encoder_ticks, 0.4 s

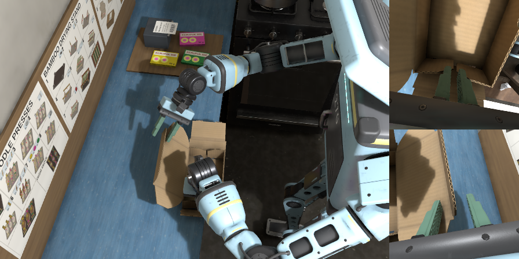R joints 59 16 -50 74 63 -54 -69, 603 -13 977, 41 63 -65, 83 4 56, 44. L joints 60 30 -71 92 58 -89 -32, 445 153 865, 1 0 -100, -100 -4 -1, 12. Torso joints 520. Base. Camera 372 657 2048, 10 -55 -83, -99 -16 -1
2717,2236,1474,2887,2766,1432,1266,44,2734,2390,1242,3090,2712,1031,1689,12,520,0,0,2048

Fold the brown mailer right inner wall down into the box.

2711,2328,1523,3074,2754,1263,1608,44,2727,2387,1237,3077,2709,1040,1685,13,519,0,0,2048
